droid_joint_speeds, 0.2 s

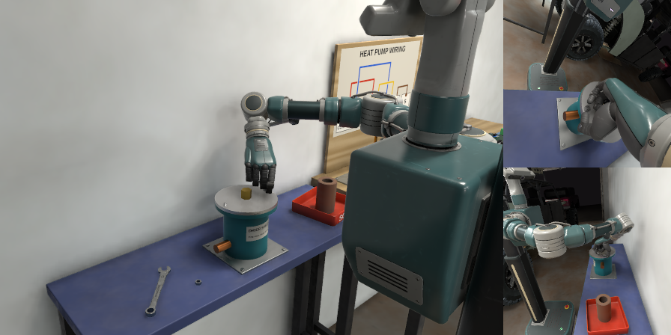R joints 88 39 -90 76 127 -100 -104, 505 -136 927, -5 3 -100, -80 59 6, 10, tips 18 29 106, 18 65 108, 7 44 74, -10 40 66, -22 39 60. Torso joints 637. Camera -198 606 1407, 66 -65 -38, -69 -72 2

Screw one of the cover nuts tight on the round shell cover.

[-0.03, -0.02, 0.00, -0.02, -0.02, 0.01, -0.02, 0.89, 0.000, 0.000, 0.000, 0.000, 0.000, 0.000, 0.000, 0.000, 0.000, 0.000, 0.000, 0.000, 0.000, 0.000, 0.000, 0.000]
